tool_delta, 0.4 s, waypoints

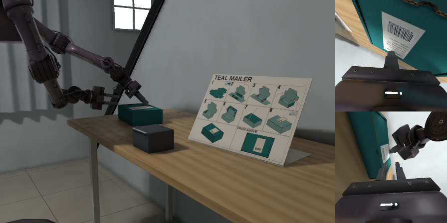R -259 203 1525, 87 18 46, 16 -98 8, 24. L -117 228 1606, 70 71 -8, -38 46 81, 0. Base. Camera 329, 0 17 99, 100 0 0

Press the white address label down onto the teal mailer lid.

R456526443500500500516 L526504488500500500500
